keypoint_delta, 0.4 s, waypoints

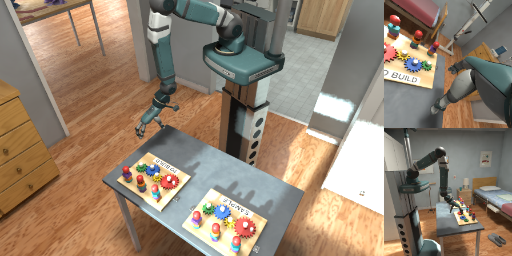R -206 868 934, 0 100 0, -86 0 -50, 96, tips 15 -12 123, 21 105 124, 4 106 125. Base. Camera 1020, -1 67 74, 100 2 0

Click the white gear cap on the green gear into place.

done
